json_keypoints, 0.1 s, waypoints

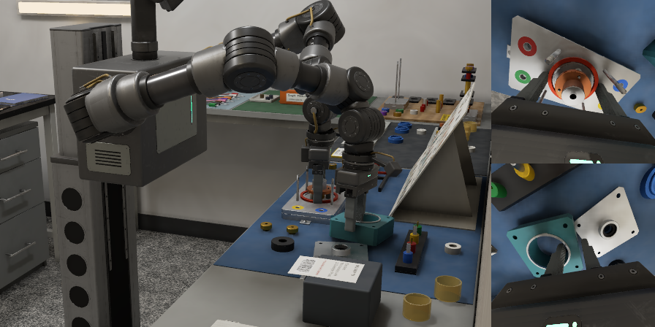R 614 -137 45, -1 -7 -100, -18 -98 7, 32. L 482 58 38, 0 0 -100, 21 -98 0, 91. Base. Camera 908 -1486 566, -36 89 -28, 93 37 0
{"right": {"points": [615.6, -128.5, 164.8, 618.6, -111.7, 43.3, 609.3, -162.3, 47.0]}, "left": {"points": [482.5, 58.4, 158.1, 493.7, 4.3, 38.1, 470.9, 112.4, 38.1]}, "base": [0.0, 0.0, 0.000]}

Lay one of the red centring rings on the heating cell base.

{"right": {"points": [615.8, -127.6, 163.7, 617.0, -120.9, 42.8, 611.3, -151.6, 45.1]}, "left": {"points": [482.3, 58.9, 157.0, 494.8, -0.6, 37.1, 469.7, 118.3, 37.0]}, "base": [0.1, 0.0, 0.000]}
